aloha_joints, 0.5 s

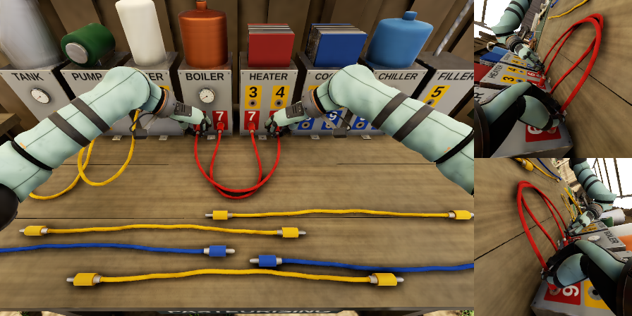R joints 89 52 -55 74 123 -67 -49, 686 -111 46, 40 9 -91, -5 100 7, 6, tips 14 29 104, 19 47 105, 3 50 106. L joints 85 49 -46 76 112 -71 -36, 689 107 47, 39 -4 -92, -7 99 -7, 7, tips 14 -28 105, 19 -45 106, 4 -50 105. Torso joints 113. Base. Head 0 27. Camera 247 0 393, 70 0 -71, 0 -100 0
[1.475, 0.850, -0.797, 1.321, 1.946, -1.241, -0.624, 0.09, 0.014, -0.028, 0.105, 0.019, -0.045, 0.106, 0.004, -0.050, 0.105, 1.552, 0.910, -0.958, 1.285, 2.155, -1.173, -0.854, 0.08, 0.014, 0.029, 0.104, 0.019, 0.047, 0.105, 0.003, 0.050, 0.106, 0.113, 0.000, 0.000, 0.000, 0.001, 0.473]

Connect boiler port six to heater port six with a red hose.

[1.501, 0.784, -0.788, 1.168, 1.969, -1.263, -0.718, 0.00, 0.016, -0.057, 0.091, 0.016, -0.024, 0.095, 0.004, -0.040, 0.101, 1.569, 0.836, -0.946, 1.125, 2.184, -1.217, -0.935, 0.00, 0.017, 0.058, 0.090, 0.016, 0.028, 0.096, 0.004, 0.038, 0.101, 0.113, 0.000, 0.000, 0.000, 0.002, 0.474]
